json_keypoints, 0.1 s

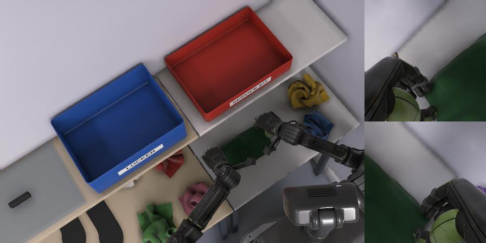R 461 -179 34, 11 0 -99, 99 13 11, 23, tips 15 28 124, 21 66 125, 4 66 125, -12 67 122, -28 68 109. L 461 34 35, 10 -1 -99, -99 14 -10, 22, tips 15 -28 124, 21 -65 125, 4 -66 126, -12 -66 122, -28 -69 109. Base. Camera -57 321 1932, 36 -13 -92, -55 -83 -10
{"right": {"points": [447.6, -179.5, 153.1, 439.6, -181.8, 31.5, 481.8, -176.3, 36.1], "thumb": [15.0, 28.1, 123.9], "index": [20.9, 65.6, 125.1], "middle": [4.1, 66.0, 125.3], "ring": [-12.4, 66.8, 122.0], "little": [-27.7, 68.1, 109.4]}, "left": {"points": [448.7, 35.0, 154.1, 439.8, 36.7, 32.6, 481.6, 30.8, 36.8], "thumb": [15.3, -28.1, 124.1], "index": [20.8, -65.2, 125.0], "middle": [3.9, -65.8, 125.5], "ring": [-12.4, -66.5, 121.9], "little": [-27.6, -68.6, 109.3]}, "base": [0.0, 0.0, 0.000]}

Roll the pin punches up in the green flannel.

{"right": {"points": [447.6, -179.4, 146.5, 439.4, -181.1, 24.9, 482.0, -175.5, 29.6], "thumb": [15.1, 27.8, 124.0], "index": [20.9, 65.8, 125.1], "middle": [4.1, 65.5, 125.6], "ring": [-12.4, 67.4, 122.0], "little": [-27.7, 68.0, 109.4]}, "left": {"points": [448.5, 34.6, 147.1, 439.6, 36.4, 25.6, 481.4, 30.5, 29.8], "thumb": [15.4, -27.8, 124.1], "index": [20.7, -65.4, 125.1], "middle": [3.9, -65.7, 125.6], "ring": [-12.4, -67.2, 121.9], "little": [-27.5, -68.9, 109.1]}, "base": [0.0, -0.1, 0.000]}
